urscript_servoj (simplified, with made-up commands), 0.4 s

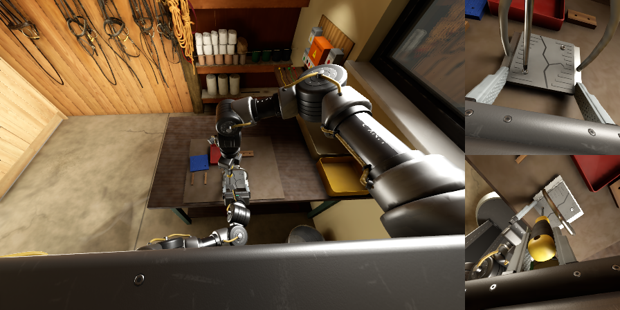R joints 86 -1 -113 88 -67 -3 -66, 472 -6 208, 0 0 -100, 91 -42 0, 32. L joints 11 -7 -78 63 61 -38 -154, 458 -33 34, 82 1 -57, 1 -100 0, 101. Torso joints 934. Base. Head -2 55. Camera 122 -3 818, 57 -2 -82, -4 -100 0
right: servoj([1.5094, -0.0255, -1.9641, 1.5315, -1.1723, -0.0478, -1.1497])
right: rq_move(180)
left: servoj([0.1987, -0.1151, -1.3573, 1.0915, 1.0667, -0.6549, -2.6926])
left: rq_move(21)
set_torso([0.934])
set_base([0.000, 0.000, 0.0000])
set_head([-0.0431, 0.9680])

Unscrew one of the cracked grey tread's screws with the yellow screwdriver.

right: servoj([1.4686, -0.0159, -1.8865, 1.5171, -1.2490, -0.0892, -0.2278])
right: rq_move(254)
left: servoj([0.1998, -0.1125, -1.3591, 1.1018, 1.0711, -0.6586, -2.7000])
left: rq_move(43)
set_torso([0.931])
set_base([0.000, 0.000, -0.0002])
